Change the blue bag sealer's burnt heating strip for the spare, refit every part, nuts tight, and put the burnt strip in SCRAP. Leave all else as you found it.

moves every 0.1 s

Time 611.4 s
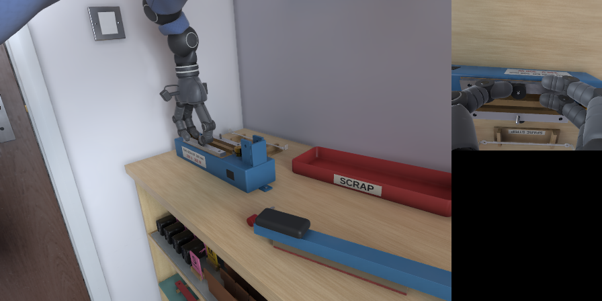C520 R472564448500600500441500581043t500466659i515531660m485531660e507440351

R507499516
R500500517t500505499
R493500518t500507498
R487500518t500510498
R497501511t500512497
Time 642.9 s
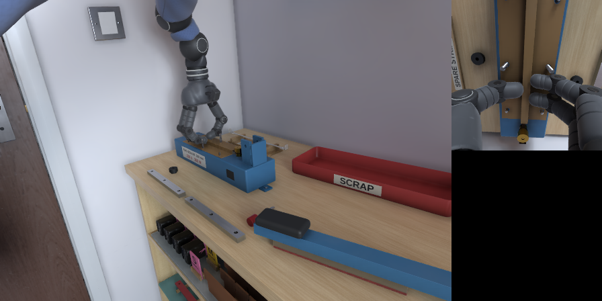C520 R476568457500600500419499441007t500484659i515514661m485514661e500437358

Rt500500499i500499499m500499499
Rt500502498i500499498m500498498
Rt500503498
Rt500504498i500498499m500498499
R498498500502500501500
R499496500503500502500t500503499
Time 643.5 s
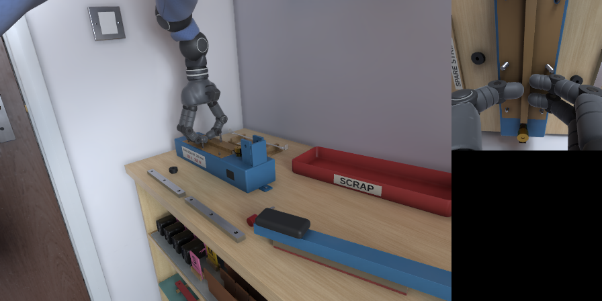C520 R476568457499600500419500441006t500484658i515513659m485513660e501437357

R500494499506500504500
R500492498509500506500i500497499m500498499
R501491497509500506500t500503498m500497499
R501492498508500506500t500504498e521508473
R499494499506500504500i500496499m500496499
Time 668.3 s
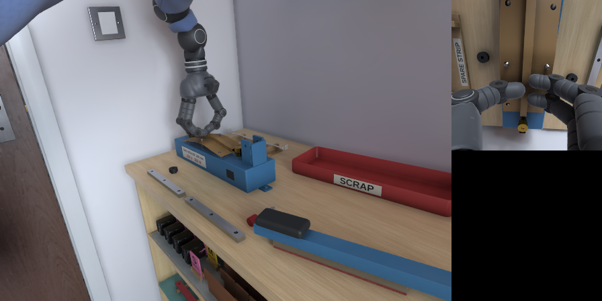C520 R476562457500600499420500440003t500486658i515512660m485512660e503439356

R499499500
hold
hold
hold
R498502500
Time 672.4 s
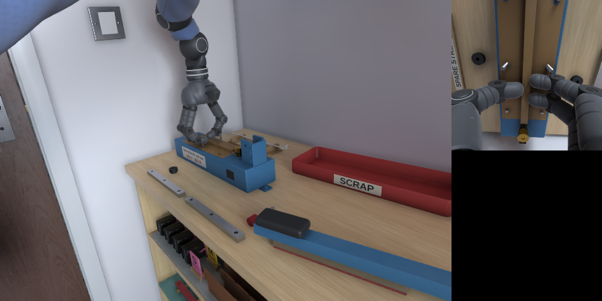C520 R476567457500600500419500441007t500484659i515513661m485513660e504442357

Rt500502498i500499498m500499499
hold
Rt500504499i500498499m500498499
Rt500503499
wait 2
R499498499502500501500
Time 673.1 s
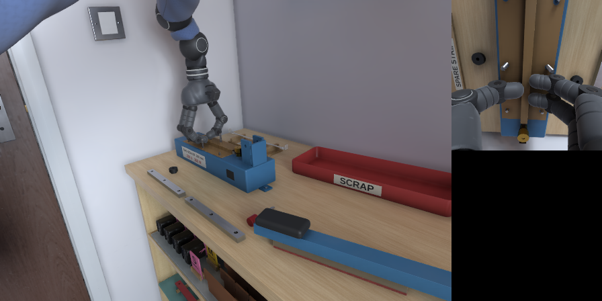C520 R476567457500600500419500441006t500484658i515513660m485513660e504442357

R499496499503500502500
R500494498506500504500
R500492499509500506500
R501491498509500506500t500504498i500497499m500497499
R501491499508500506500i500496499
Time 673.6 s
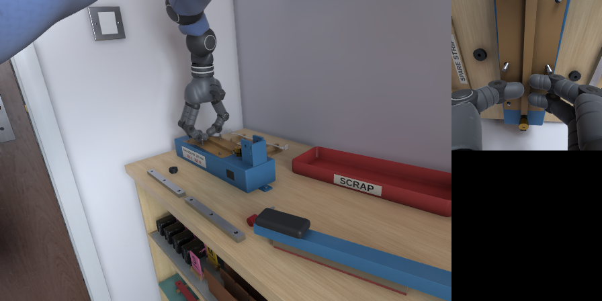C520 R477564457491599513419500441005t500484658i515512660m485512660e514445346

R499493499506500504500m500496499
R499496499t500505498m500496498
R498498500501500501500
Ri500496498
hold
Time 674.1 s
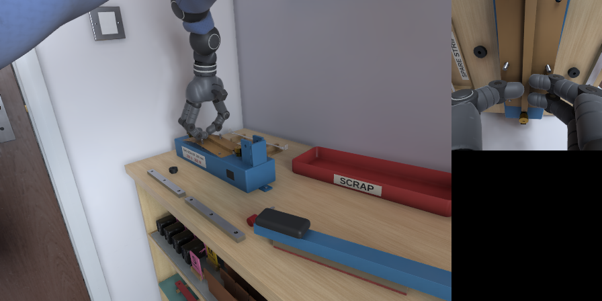C520 R477563457487598517419500441005t500484659i515512660m485512660e518447341

hold
R498500501498500498500
R498501502496500497500
R498501501497500498500
R498500500
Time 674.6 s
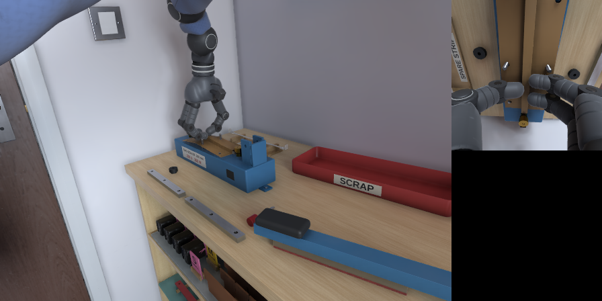C520 R476564457490599513419499441005t500484659i515512660m485512660e516446344

R499498499
hold
hold
R499499501
hold
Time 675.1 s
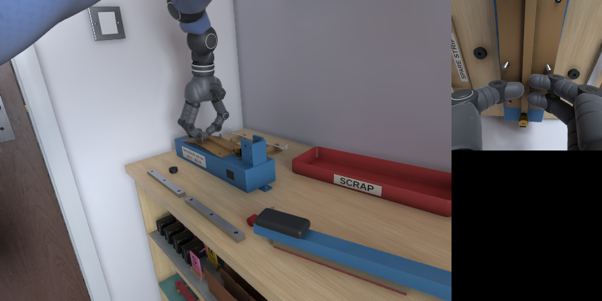C520 R476563457490599513419500441005t500484659i515512660m485512660e516446344

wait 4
R499498500
hold
hold
hold
R499498501
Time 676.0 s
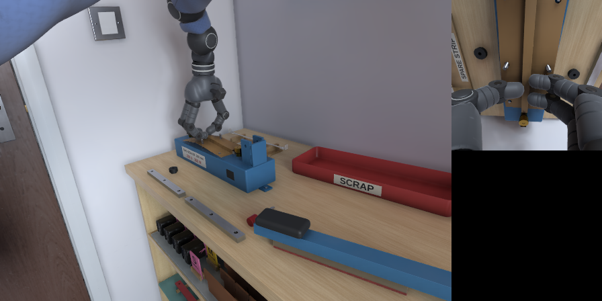C520 R476563457490599513419500441005t500484659i515512660m485512660e515446344

hold
R499497500
R499496500e500498498
Re499498499
R499497500
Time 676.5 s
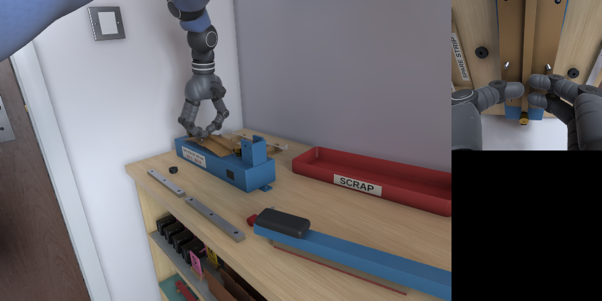C520 R477562457490599513419500441005t500484659i515512660m485512660e515444344

hold
hold
hold
R499498500501501500500
R498498499
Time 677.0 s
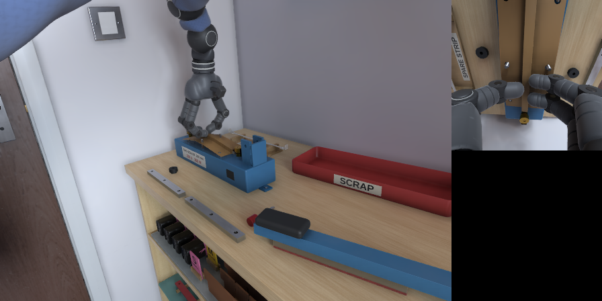C520 R477562457490599514419500442005t500484659i515512660m485512660e515444343

R499497499500500500500
Rt500506496i500497499
R499498501498500499500
R498499500497500498500
R498499500496500497500
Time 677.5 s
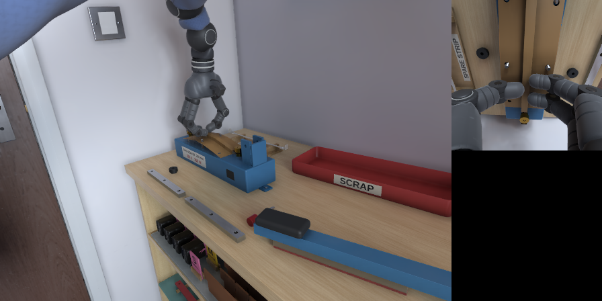C520 R477561457491599512419500442005t500485659i515512660m485512660e513443345

R498499500496500497500
hold
hold
hold
R500499501498500499500
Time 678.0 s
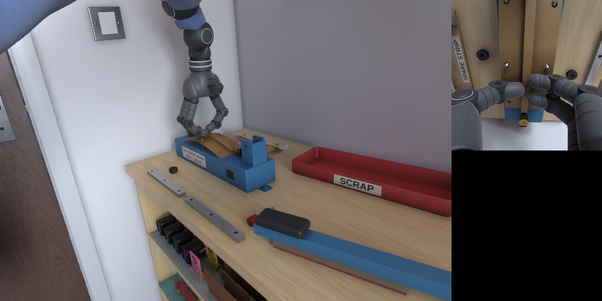C520 R476561457494599508419500442005t500485659i515512661m485513660e511442347

R500499501497500498500
R498499501497500497500
R497499500497500498500
R498498501497500498500
R499498501497500498500
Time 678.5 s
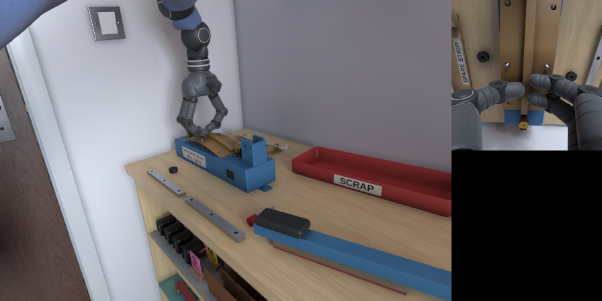C520 R477561457497600503419499441005t500485659i515512661m485513660e506440352

R498499501497500498500
R498499500497500498500
R498498501497500498500
R499498501497500498500
R499498500498500498500
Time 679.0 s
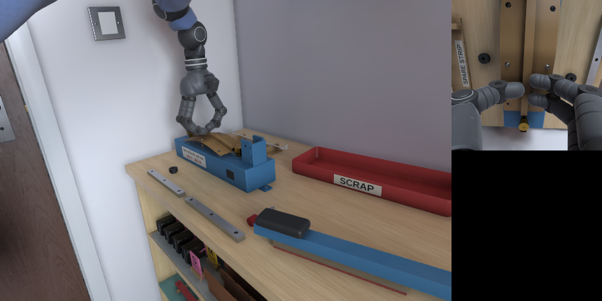C520 R477561457501600497419499441005t500485659i515512661m485513660e501438357

R499497500498500498500
R499496499499500499500
R499494499501500500500
R499492499503500501500
R499490499503500502500t500505497i500495497
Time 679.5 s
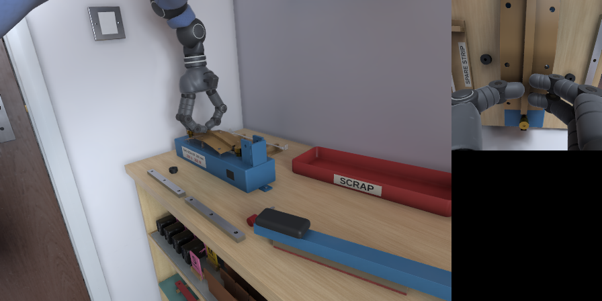C520 R477559457502600498419500441005t500485659i515513661m485513660e501437356

R499493500502500502500
hold
hold
hold
R500485499e496492497
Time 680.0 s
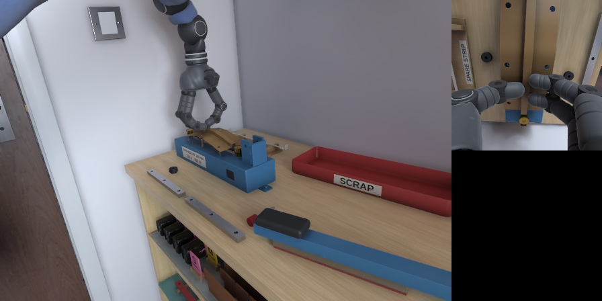C520 R477558457500600500419499441005t500485659i515512661m485513660e503437354

R502472496e494485491
R510466485500502500500e499483480
R519470473500503500500
R526476465500504500500
R529484460499505500500
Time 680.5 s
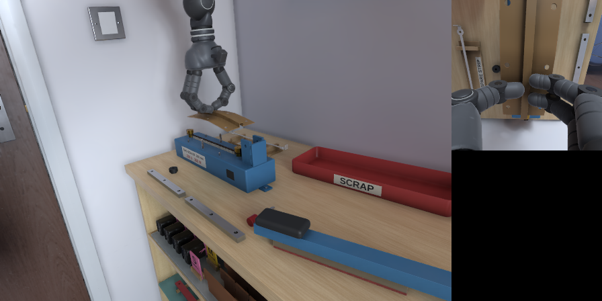C520 R485543446500600500417500445005t500485659i515512661m485513660e505428340

R531489458499505500500e515495459
R530492458500505500500e514496458
R530493458499505500500
R531495457499505500500
R531496458499505499500
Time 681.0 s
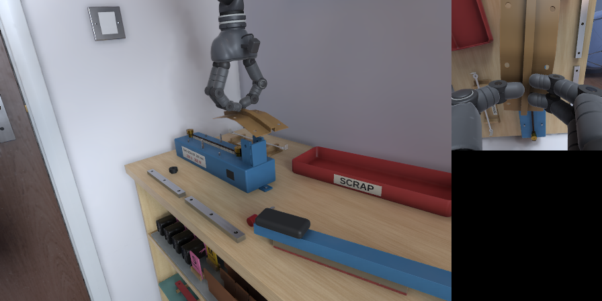C520 R504539424499600500412499453005t500485659i515512661m485513660e514427315

R531497458499505499500e509502460
R531499458499505500500e508503461
R530502457499505500500e509506461
R531505458499505499500e510508462
R530509459499505499500e510511464
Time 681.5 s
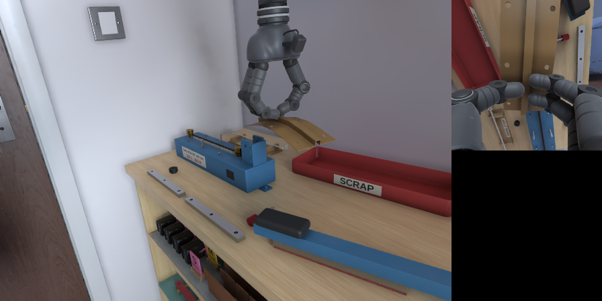C520 R523540401500600500408500462005t500485659i515512661m485513660e520429292

R528517461499504500500e511515467
R526525464499504500500e512518471
R520535473500504499500e514522480
R513543481e516525489
R507548489499501499500e517527498
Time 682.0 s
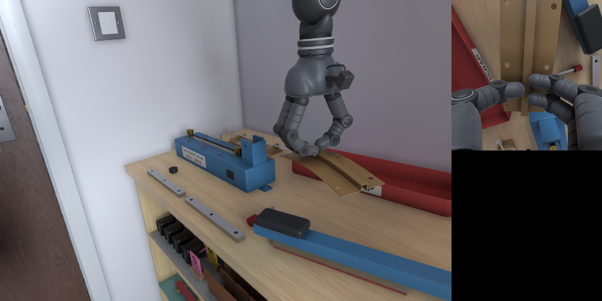C520 R536557384499600500405499468005t500485659i515512661m485513660e527439279

R503548495
R500542499e520536501
R499532499e518534499
R498521499
R498513500
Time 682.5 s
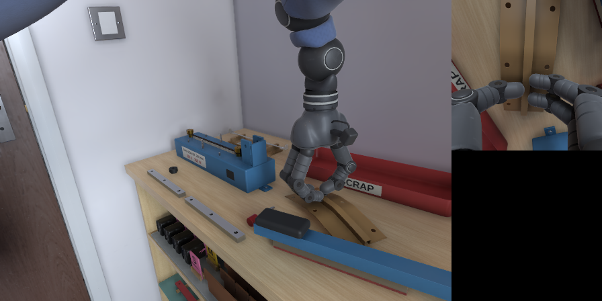C520 R538578382500600499405500469005t500485659i515512661m485513660e535454280

R498509501
R499509500t500503498i500496498m500497499
R499506500t500501499i500499499m500499499
Rt500499500i500501500m500501500
Rt500498500i500503500m500503500
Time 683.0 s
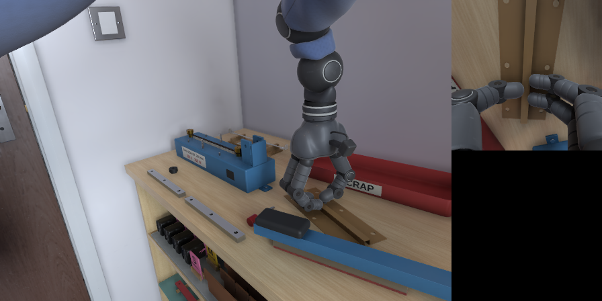C520 R537582383500600499405500469005t500484658i515512660m485512660e536456281

Rt500496500i500504500m500504500
Rt500495500i500505500m500505500
Rt500497500i500505500
Ri500503500
hold
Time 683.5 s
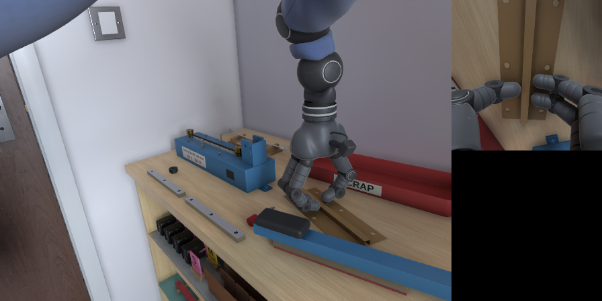C520 R537582383500600500405500469016t500480658i515519660m485518660e537457281

hold
R499498500
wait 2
R499496500
R499491501
R498475501
R497458502500501500500t500497500i500503500m500503500e490481494
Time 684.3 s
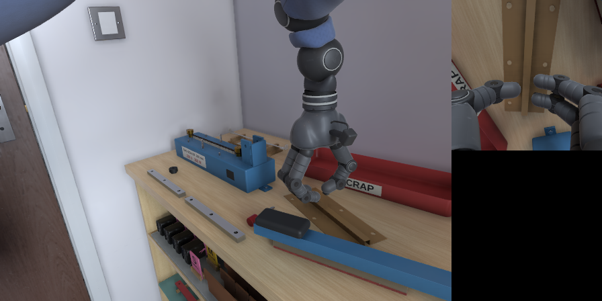C520 R537575383500600500405500469016t500480658i515519660m485518660e535454280

R494449506500502500500e488476498
R489450512500503500500m500503500e488477506
R482459523500505500500e490480517
R476468532499507500500e492484528
R471477538499509500500e494488535
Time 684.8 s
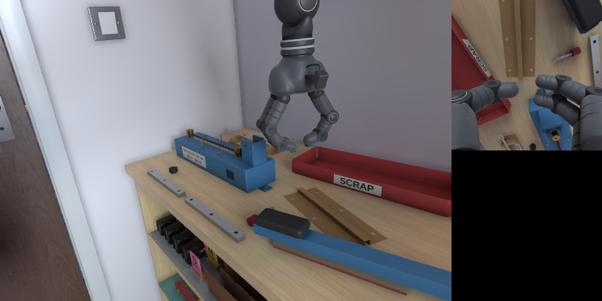C520 R528553394500600500402500478022t500477658i515522661m485522660e529442285

R468484540500510500500e495492537
R467490541500510500500e495496539
R466494541500510501500e495499540
R466497542500510501500e495501541
R467500542501509500500e495502541
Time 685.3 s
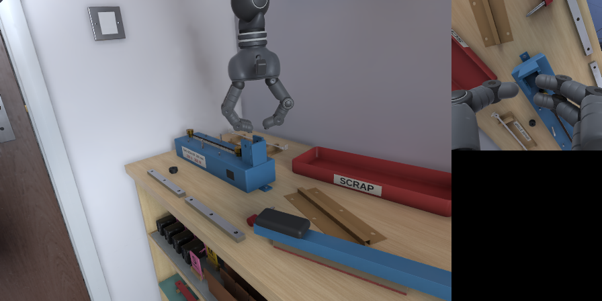C520 R510549416500600499400500497022t500477658i515522661m485522660e524438308

R469509539501509500500e497508540
R472517533501508500500e500514537
R483524521501505500500e504517525
R492525508
R498516501
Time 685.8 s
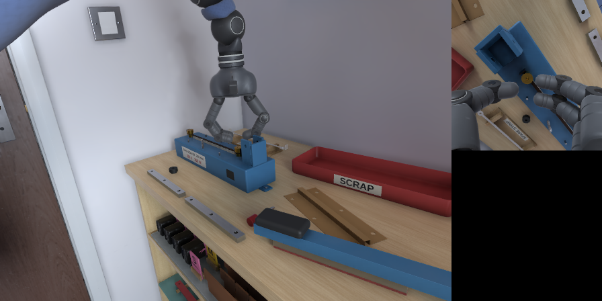C520 R500560427500600499400500507022t500477658i515522661m485522660e523443324

hold
hold
R498498500
hold
hold
R499507500
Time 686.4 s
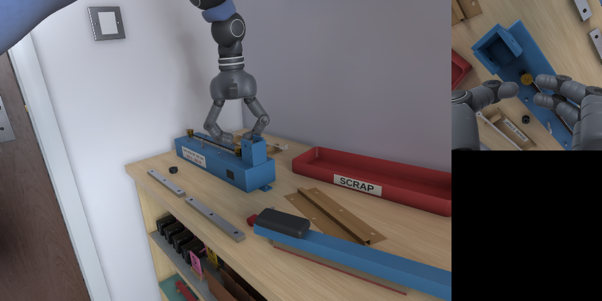C520 R500561428500600500400500507022t500477658i515522661m485522660e523444324

R499514500
R499513500
R499508500t500505500i500495500m500496500
Rt500506500m500495500
Ri500494500m500495500
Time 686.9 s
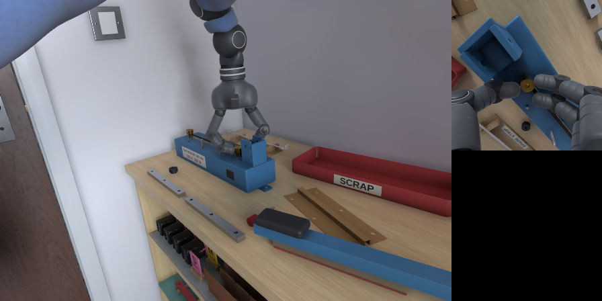C520 R500566428500600500400500507016t500480658i515519661m485519660e525448326

Rt500504500i500494499m500495500
Rt500498500i500500499m500495500
Ri500500499m500495500
Rm500495500
Rm500495500
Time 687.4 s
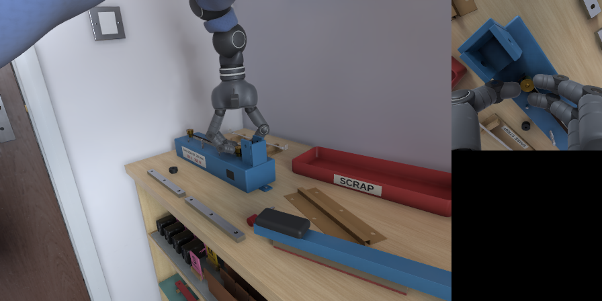C520 R500566428500600500400500507013t500480659i515518661m485512660e525448326

Rm500495500
Rt500507497i500494497m500496497
Rt500514493i500489494m500493494
Rt500518490i500485492m500490492
R498499500500497500500t500512494i500488494m500494497
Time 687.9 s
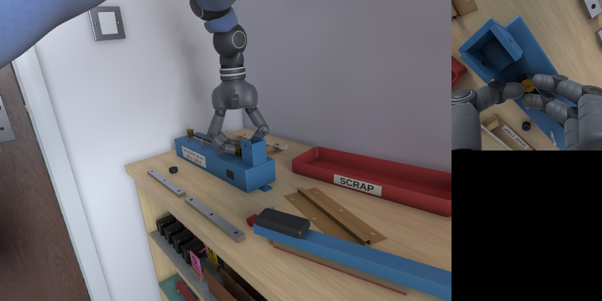C520 R500566428500600500400500507002t500485657i515517660m485503655e525448326

R496498500500482500500t500511494i500486493m500496499
R495498500500467500500t500512493i500484493m500498500e493490503
R495499499500460499500t500514492i500483492m500497499
R494498498500458499500
R495499498500458500500t500516491i500482491m500496498
